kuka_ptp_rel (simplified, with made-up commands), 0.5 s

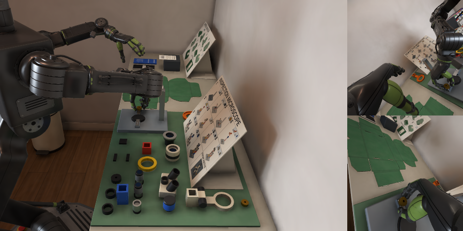R joints 74 15 -104 88 36 -71 95, 528 -12 57, 0 0 -100, 100 -9 0, 30, tips 15 24 124, 24 69 125, 6 70 125, -10 40 64, -22 39 58. L joints 61 35 -46 66 114 -65 -63, 601 127 256, 13 -49 -86, -23 83 -50, 96, tips 15 12 123, 21 -106 124, 4 -106 125, -13 -107 122, -28 -104 102. Torso joints 439. Base. Camera -244 -915 778, 63 55 -54, 69 -73 6

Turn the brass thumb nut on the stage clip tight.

R: PTP_REL {A1 10.70, A2 5.25, A3 -14.13, A4 -3.38, A5 26.84, A6 41.21, A7 -53.33}
R: GRIP(29.0)
R: SET_thumb({thumb_x -0.1, thumb_y 2.8, thumb_z -0.6})
R: SET_index({index_x 0.0, index_y -1.5, index_z -0.5})
R: SET_ring({ring_x 0.0, ring_y 0.0, ring_z 1.2})
L: PTP_REL {A1 0.20, A2 0.06, A3 0.01, A4 0.08, A5 0.01, A6 -0.09, A7 0.23}
SET_torso({t1 -2.2})
